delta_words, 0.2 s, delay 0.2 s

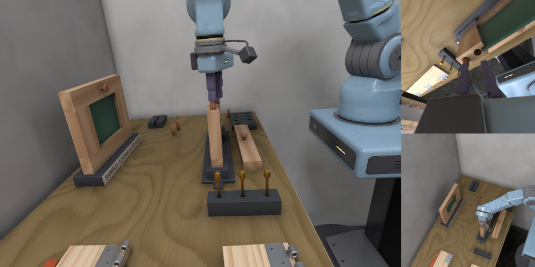R 18 119 525, -1 100 -1, 49 1 87, 22. Base. Camera 328, -3 37 93, 100 9 0

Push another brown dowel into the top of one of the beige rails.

R left 12 up 14 away 25 ccw 1 open 5 B500500500
